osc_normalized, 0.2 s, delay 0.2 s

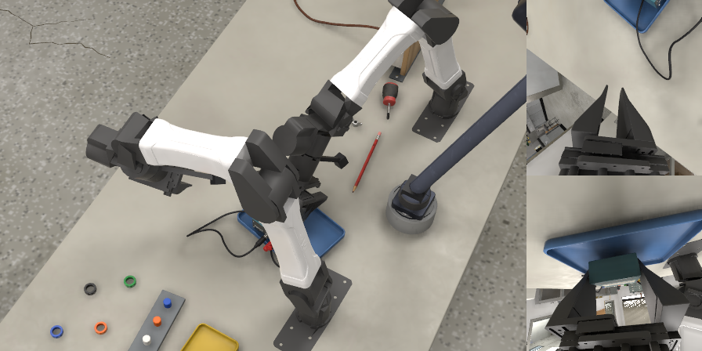R 208 136 36, 10 59 -80, -98 19 2, 70. L 378 238 140, 8 -53 -84, -13 83 -54, 22. Camera -254 997 1524, 30 -49 -82, -85 -52 0

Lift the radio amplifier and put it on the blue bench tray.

[0.000, 0.000, 0.000, 0.006, 0.000, -0.003, -0.58, 0.000, 0.000, 0.000, 0.000, 0.000, 0.000, 0.42]
